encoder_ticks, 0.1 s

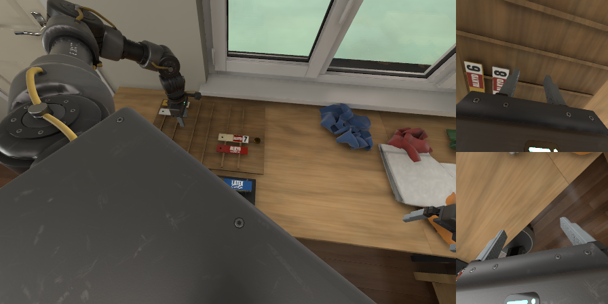R joints 91 45 -111 96 -70 -1 141, 517 -357 895, 0 0 -100, 0 -100 0, 110. L joints 81 70 -120 90 -51 -3 54, 398 559 793, 0 -1 -100, -84 -55 1, 50. Torso joints 780. Head 40 60. Camera 101 43 1459, 38 32 -87, 64 -77 0
3086,2563,789,3143,1249,2034,3648,110,2971,2840,679,3075,1463,2015,2657,50,780,2502,2732

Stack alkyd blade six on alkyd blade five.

3085,2563,789,3142,1249,2035,3648,110,2966,2801,646,2883,1494,2131,2551,50,780,2501,2731
